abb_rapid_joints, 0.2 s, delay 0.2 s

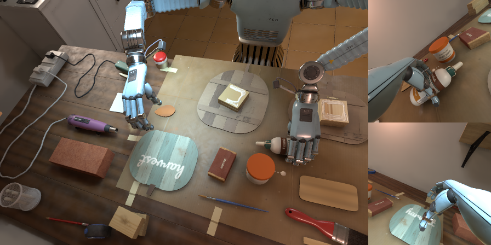R joints 75 88 -42 94 90 -38 30, 724 -260 179, 15 39 -91, 97 12 21, 92, tips 16 34 127, 25 143 128, 7 144 127, -11 144 122, -28 147 106. L joints 131 73 -122 117 46 -53 102, 663 184 32, 0 0 -100, -99 -13 0, 83, tips 16 -38 127, 25 -138 128, 6 -138 128, -11 -138 123, -27 -140 106. Torso joints 170. Camera 1020 49 774, -42 -29 -86, -31 94 -16
T_ROB_R: MoveAbsJ [75.3,87.7,-41.6,94.1,89.9,-38.3,30.2], vmax, fine, tool0;
T_ROB_R: g_MoveTo 92.2;
T_ROB_R: Set_thumb [16.5,34.4,126.7];
T_ROB_R: Set_index [25.0,142.8,127.5];
T_ROB_R: Set_middle [7.0,143.6,127.3];
T_ROB_R: Set_ring [-11.4,143.8,122.2];
T_ROB_R: Set_little [-28.0,146.8,106.0];
T_ROB_L: MoveAbsJ [131.0,72.6,-122.4,117.3,45.7,-52.8,102.2], vmax, fine, tool0;
T_ROB_L: g_MoveTo 82.8;
T_ROB_L: Set_thumb [16.1,-38.4,127.3];
T_ROB_L: Set_index [24.7,-137.6,127.7];
T_ROB_L: Set_middle [6.3,-137.8,127.5];
T_ROB_L: Set_ring [-11.3,-138.1,122.8];
T_ROB_L: Set_little [-27.4,-140.1,106.3];
Set_torso [170.5];

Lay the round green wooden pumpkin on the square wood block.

T_ROB_R: MoveAbsJ [81.3,85.9,-46.8,93.9,70.8,-50.7,49.4], vmax, fine, tool0;
T_ROB_R: g_MoveTo 92.4;
T_ROB_R: Set_thumb [16.6,34.4,126.8];
T_ROB_R: Set_index [25.0,143.0,127.5];
T_ROB_R: Set_middle [7.0,143.8,127.3];
T_ROB_R: Set_ring [-11.3,143.6,122.1];
T_ROB_R: Set_little [-28.0,147.0,105.9];
T_ROB_L: MoveAbsJ [139.7,75.0,-122.2,116.0,56.2,-50.7,91.0], vmax, fine, tool0;
T_ROB_L: g_MoveTo 98.3;
T_ROB_L: Set_thumb [16.1,-31.5,129.1];
T_ROB_L: Set_index [24.7,-147.4,127.5];
T_ROB_L: Set_middle [6.4,-147.6,127.2];
T_ROB_L: Set_ring [-11.4,-147.8,122.8];
T_ROB_L: Set_little [-27.3,-150.4,105.8];
